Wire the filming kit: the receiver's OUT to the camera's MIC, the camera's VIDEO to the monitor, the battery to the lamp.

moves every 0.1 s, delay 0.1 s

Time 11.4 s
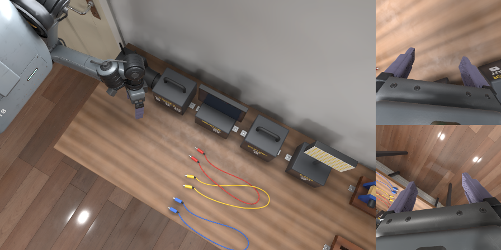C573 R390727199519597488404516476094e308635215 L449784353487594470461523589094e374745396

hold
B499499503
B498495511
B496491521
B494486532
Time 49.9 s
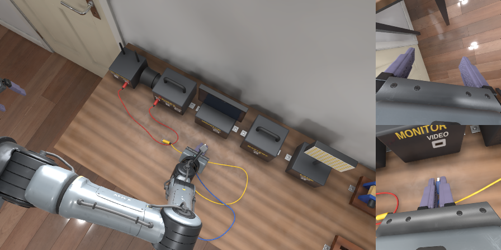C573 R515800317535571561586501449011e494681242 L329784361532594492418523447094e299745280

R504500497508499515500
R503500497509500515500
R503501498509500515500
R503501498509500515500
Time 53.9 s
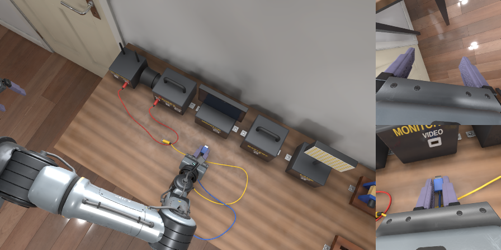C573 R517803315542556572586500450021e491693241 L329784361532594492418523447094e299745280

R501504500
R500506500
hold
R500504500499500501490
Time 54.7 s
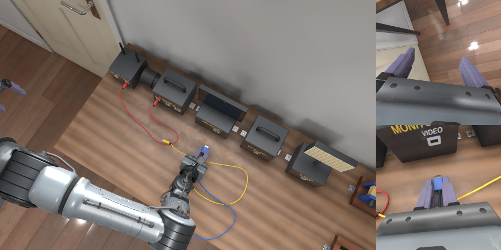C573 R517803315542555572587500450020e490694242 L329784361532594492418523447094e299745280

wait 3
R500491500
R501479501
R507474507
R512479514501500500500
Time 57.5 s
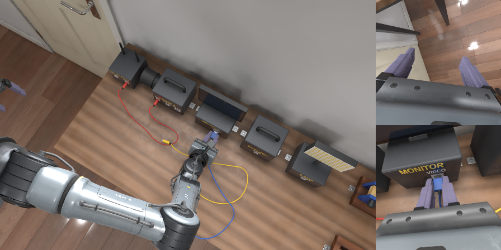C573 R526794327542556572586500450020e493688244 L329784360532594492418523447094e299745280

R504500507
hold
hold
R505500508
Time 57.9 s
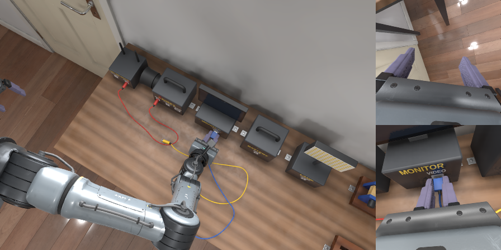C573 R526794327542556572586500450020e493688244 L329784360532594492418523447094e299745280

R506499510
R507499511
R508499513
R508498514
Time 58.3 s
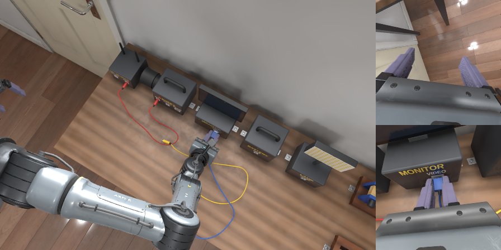C573 R526794328541557571587500450020e493687244 L329784360532595492418523447094e299745280

R509498516
hold
hold
R506498510
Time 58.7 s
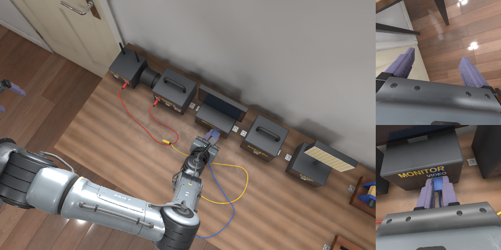C573 R527794329541557571586500450020e493688244 L329784360532595492418523447094e299745280

R504498507
R503499505
R502499503
R501499503
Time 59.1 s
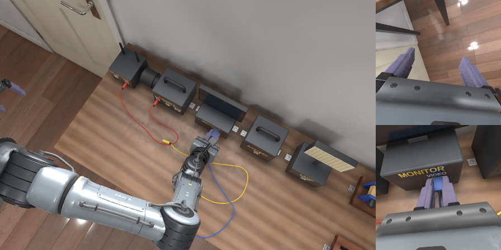C573 R527794329542557571586500450020e493688244 L329784360532594492418523447094e299745280

hold
hold
R500499501
R499499499
hold
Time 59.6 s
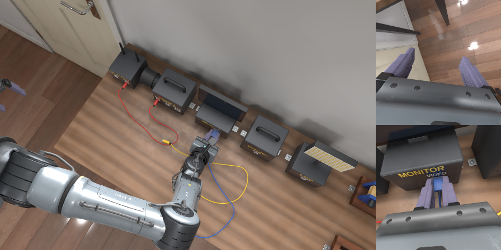C573 R527794329542556571586500450020e493688244 L329784361532594492418523447094e299745280

hold
hold
R499499499501500500515
hold
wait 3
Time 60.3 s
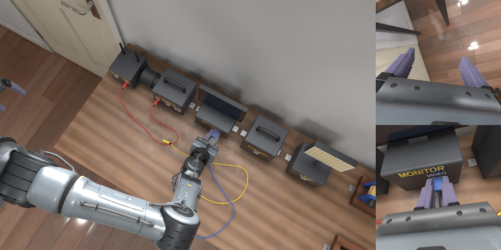C573 R527794329542556572586500450021e493688244 L329784361532594492418523447094e299745280

hold
R500500499
hold
hold
hold
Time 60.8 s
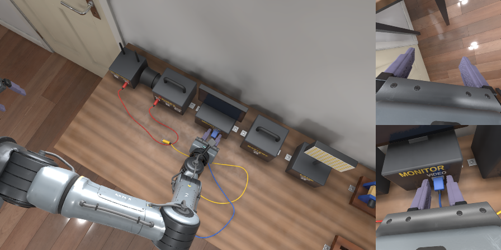C573 R526794328542555572586500450035e493688244 L329784361532594492418523447094e299745280

R495491491
R490482482
R487480475498497501500
R486484473496493502500
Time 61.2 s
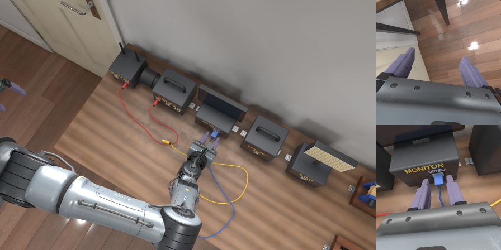C573 R522788321540557572587500451035e494679242 L329784361532594492418523447094e299745280

R486491472495489502500
R486496473494485502500
R486499473494483502500
R487499473495482502500
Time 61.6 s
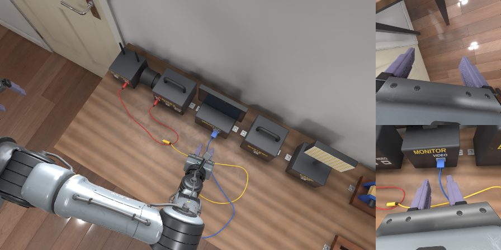C573 R516785309523564573596499470035e495667242 L329784361532594492418523447094e299745280

R487499473496482502500
R488500473497482501500
R488500473498482500500
R487500474498482500500
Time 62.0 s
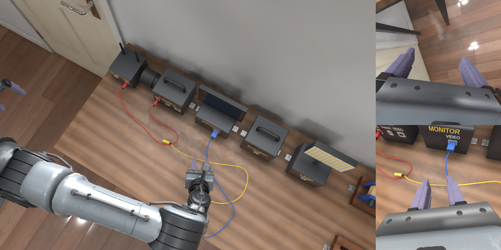C573 R510785297502568574600500498035e495663242 L329784361532594492418523447094e299745280

R488500475498482500500
R489500475499482500500
R488500474499481500500
R487501473499481500500
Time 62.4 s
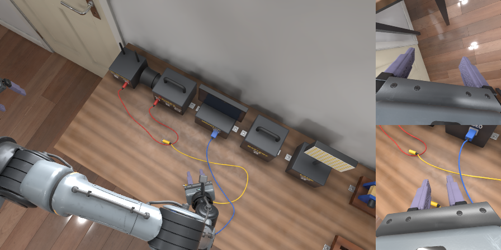C573 R505785286482570570597499526035e495663242 L329784361532594492418523447094e299745280

R488502473499482500500
R488503472499482500500
R487503470499482500500
R487504468499482500500
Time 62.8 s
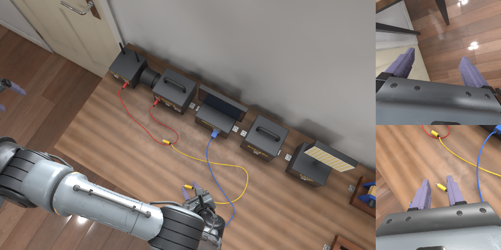C573 R499786273464571561586500552035e495664242 L329784361532594492418523447094e299745280

R486507464500482500500
R485510461500482500500
R485511464499485500500
R488510470500489500500
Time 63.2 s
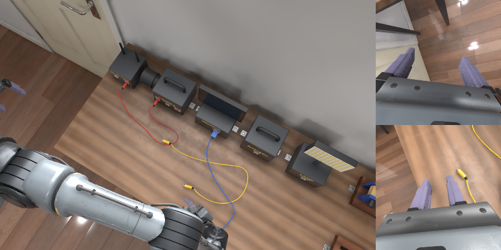C573 R493789257449571549569500572035e495668241 L329784361532594492418523447094e299745280

R493506483500494500500
R498502494
hold
hold
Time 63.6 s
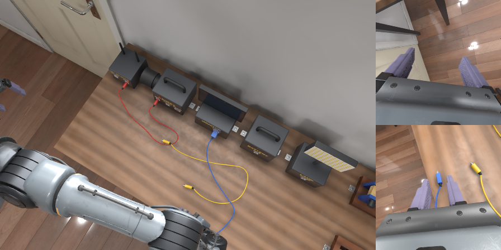C573 R491791252447571546566500576035e494670240 L329784361532594492418523447094e299745280

R494505505500504500490
R489510510500508500500
R486515511500509500500
R487516510500508500500
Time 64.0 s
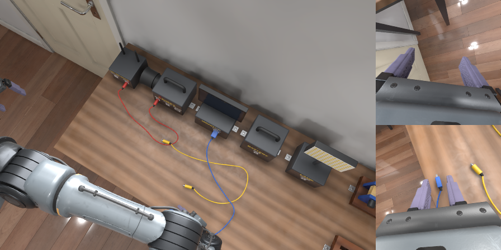C573 R487795256451571551572500569035e494672239 L329784361532594492418523447094e299745280

R491514508500505500500
R496512505500502500500
R499507502
hold
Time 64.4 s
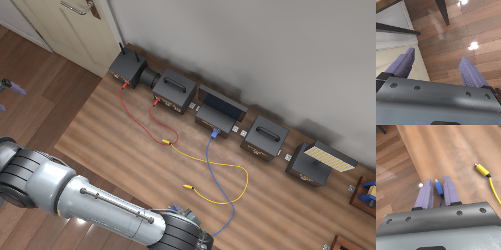C573 R484800258454571553575500566025e493676238 L329784361532594492418523447094e299745280

hold
R501500499500500500483
R500500499
hold
hold
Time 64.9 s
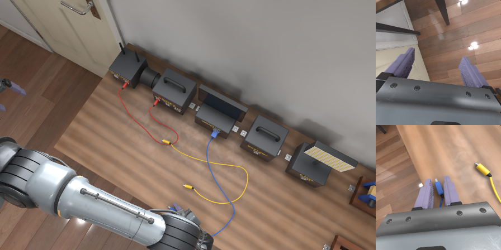C573 R484800258454571553575500566013e493676238 L329784361532594492418523447094e299745280

hold
hold
R500500500500500500496
R500500500500500500504
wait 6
R500487502500501500500
R499475505500503500500
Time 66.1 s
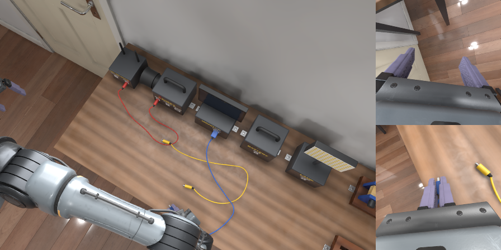C573 R484800258454571554576500565011e493674239 L329784361532594492418523447094e299745280

R497473513500508500500
R492477522500513500500
R490481526500516500500
R492485527500518500500
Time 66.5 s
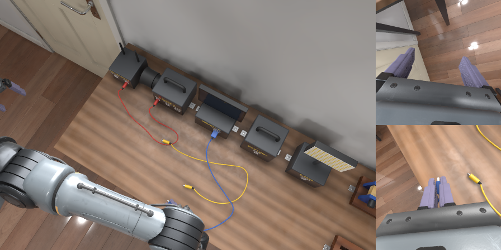C573 R482789265463571559584500554011e495663243 L329784361532594492418523447094e299745280

R493490526501519500500
R492493525501518500500
R492495525500518500500
R493496524500518500500
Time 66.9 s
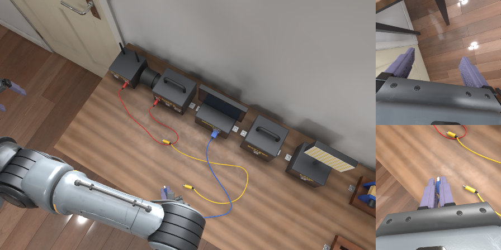C573 R479784277481571568596500528011e495660243 L329784361532594492418523447094e299745280

R493497523501518500500
R493499522500519500500
R494500523500519500500
R494501523500518500500
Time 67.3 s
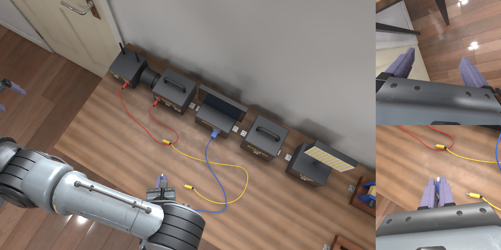C573 R476783287501571570600500499011e495663242 L329784361532595492418523447094e299745280

R492504523500518500500
R491506525500518500500
R491510527500518500500
R490514529500518500500
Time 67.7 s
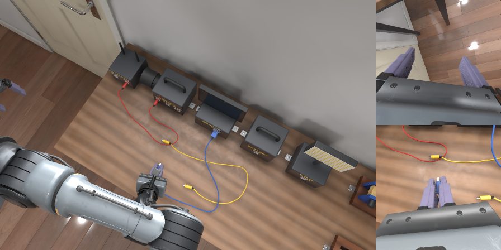C573 R472785298520571568596500472011e494674240 L329784361532595492418523447094e299745280

R488522530500517500500
R489528529500514500500e487555500
R493527518500508500500
R497520507500503500500
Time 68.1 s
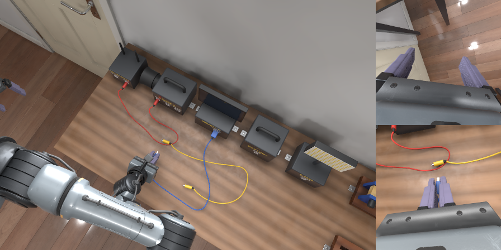C573 R468796311535571562587500451011e489695239 L329784361532595492418523447094e299745280

R500511500
R500504500
hold
hold
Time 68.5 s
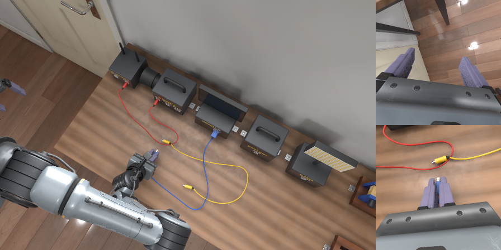C573 R468800311535571561586500450011e488698239 L329784361532594492418523447094e299745280

R502499499504500506505
R503499498508500512500
R504499497509500515500
R503500497508500516500
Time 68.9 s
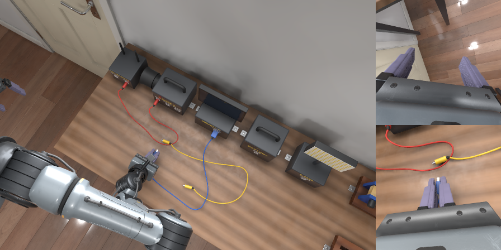C573 R469800311527569566585514450011e490692239 L329784361532594492418523447094e299745280

R503500498508500516500
R504501498508500515500
R503501498509500515500
R503501498509500515500
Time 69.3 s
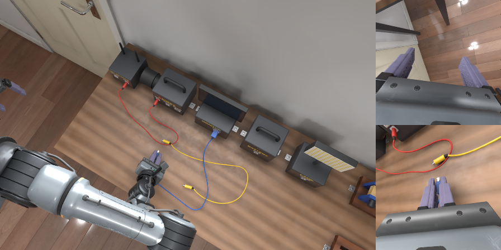C573 R470800310511565575579540453011e491689239 L329784361532594492418523447094e299745280

R503501498509500515500
R503502498509500515500
R503502498508500515500
R503502499508500514500
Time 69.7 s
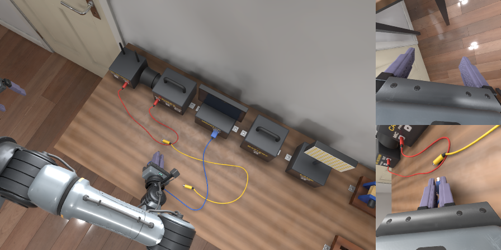C573 R471801309497555584567564461011e490691238 L329784361532594492418523447094e299745280

R503503499509500514500
R503503498508500514510
R501503499505500509500
R501502500501501501500
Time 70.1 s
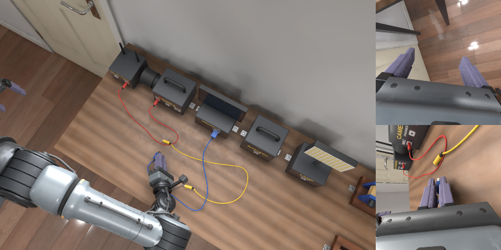C573 R472801308486542590551580470011e487698237 L329784361532594492418523447094e299745280

R501501499496502493500
R502502498493503486500
R504503497492503482494
R506502496492503481500
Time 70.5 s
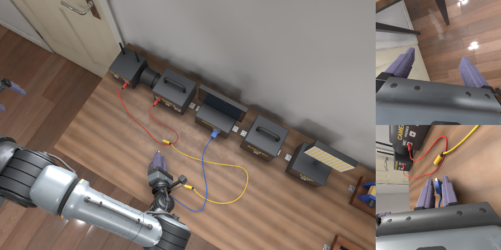C573 R472801309494547588559573466019e488695237 L329784361532595492418523447094e299745280

R507502496492502481500
R503501497492502482500
R500501498492502482500
R500501498493502482500
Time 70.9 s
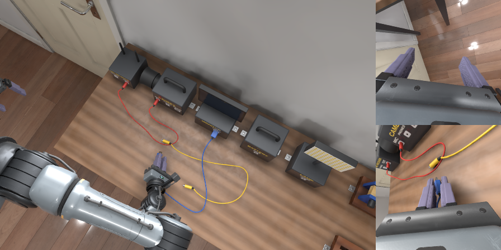C573 R473801308510555583574551457015e489693237 L329784361532594492418523447094e299745280

R500502497493502482500
R500503497493501483508
R499504498495501489500
R498503499
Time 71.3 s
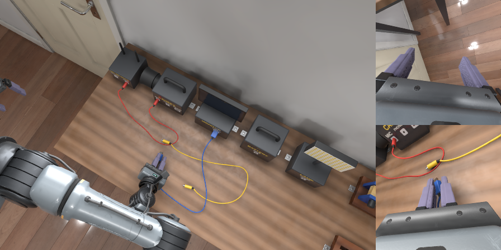C573 R474801307526557578583528452014e487697236 L330784361532594492418523447094e299745280

hold
R500500500499500499500
R496499502498500495500
R491499504498500491500
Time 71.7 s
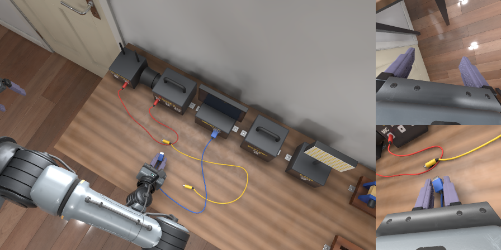C573 R473802307528558576584524451024e486698236 L329784361532594492418523447094e299745280

R489500505498501490500
R490501504498501490500
R494501503497500491500
R498501501496500492496e496510503
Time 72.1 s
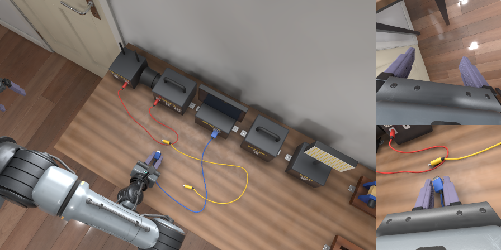C573 R469802309537556574586510450024e483705236 L329784361532595492418523447094e299745280

R500501501497500493500
R500501501498500495500
R500503499
R500504499
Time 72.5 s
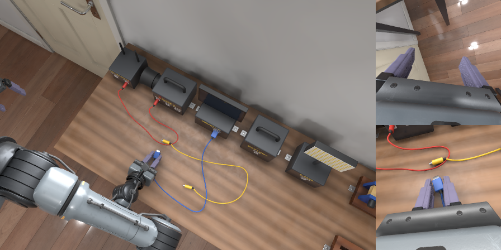C573 R469802309542556572586500449021e481708236 L329784361532595492418523447094e299745280

R500505500
R500505501
R500504500
R500503500499500500490
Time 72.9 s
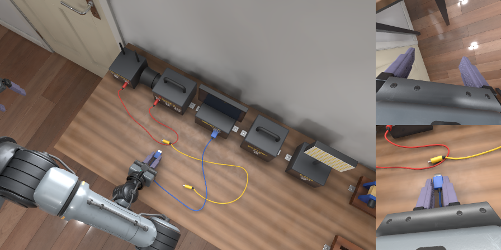C573 R469803309542555572586500449021e481709236 L329784361532594492418523447094e299745280

R500503500499500500490
R500503500499500500490
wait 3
R500490501
R501477502
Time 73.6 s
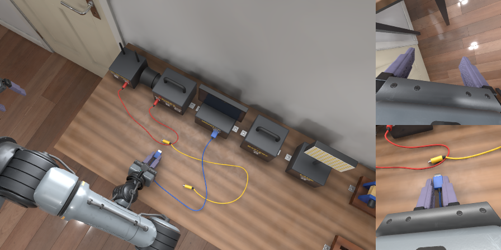C573 R469803309542556572586500449020e482708236 L329784361532594492418523447094e299745280

R504469507
R506469514
R509474526
R513483537
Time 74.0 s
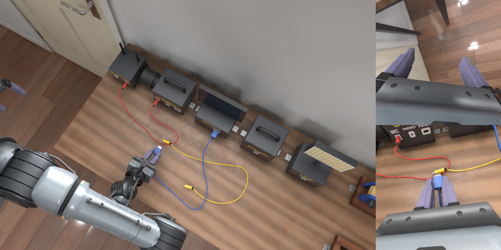C573 R471790313542556571586499449020e487699238 L329784361532594492418523447094e299745280

R516494544501500500500
R517504545
R517514542
R517518538
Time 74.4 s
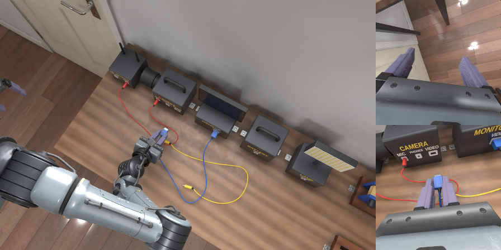C573 R478789332543555572586500449020e488702243 L329784361532595492418523447094e299745280

R515512531
R512504522
R507500512
hold
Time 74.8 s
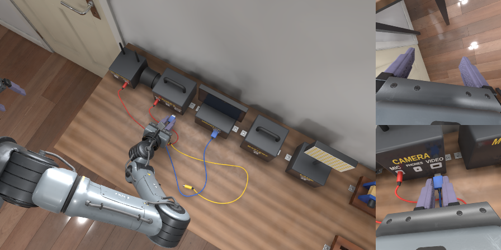C573 R484793345543555572586500449020e487705247 L329784361532595492418523447094e299745280

hold
R500500499
hold
hold
R501500502
